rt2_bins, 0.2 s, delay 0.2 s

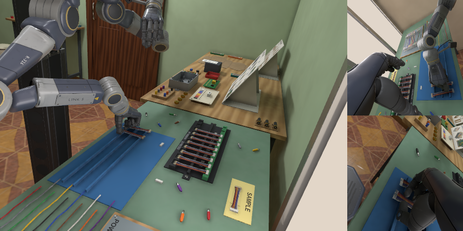R 262 -112 8, 1 2 -100, 24 97 2, 2, tips 18 33 106, 18 58 108, 7 43 68, -10 40 61, -21 40 54. L 289 26 318, 5 -25 -97, -18 95 -26, 96, tips 15 12 123, 21 -106 124, 4 -106 125, -13 -107 122, -28 -104 102. Base. Camera 494 -889 490, -7 90 -44, 98 13 12

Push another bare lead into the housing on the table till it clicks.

0 128 128 132 128 128 128 255 128 126 130 128 130 130 128 128 126 128 128 127 128 129 127 128 128 128 128 128 128 0 128 128 128 128 128 128 128 128 128 128 128 128 128 128 128 128 128 128
